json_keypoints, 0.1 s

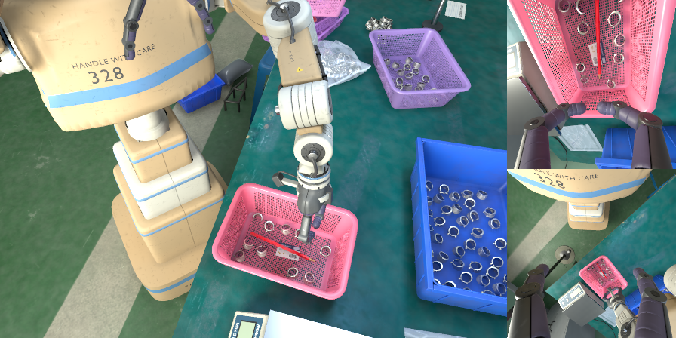R 279 50 467, 0 0 -100, 0 100 0, 126, tips 0 -74 146, 0 74 147. L 592 180 139, 27 -4 -96, -52 84 -18, 13, tips 0 15 130, 0 -15 130. Camera 830 -100 837, -52 29 -81, 50 87 0
{"right": {"points": [279.5, 50.4, 587.1, 279.3, -22.8, 467.2, 279.2, 123.3, 466.9], "thumb": [0.0, -74.4, 146.1], "index": [0.0, 73.6, 146.7]}, "left": {"points": [559.5, 185.4, 254.3, 582.9, 194.4, 135.8, 600.3, 166.4, 141.8], "thumb": [0.0, 15.5, 129.9], "index": [0.0, -14.6, 130.5]}}

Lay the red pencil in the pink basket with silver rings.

{"right": {"points": [279.4, 50.4, 587.1, 279.2, -22.8, 467.2, 279.1, 123.3, 467.0]}, "left": {"points": [548.4, 188.0, 283.2, 562.5, 212.0, 161.4, 598.6, 153.8, 174.0], "thumb": [0.0, 34.5, 134.9], "index": [0.0, -38.4, 139.0]}}
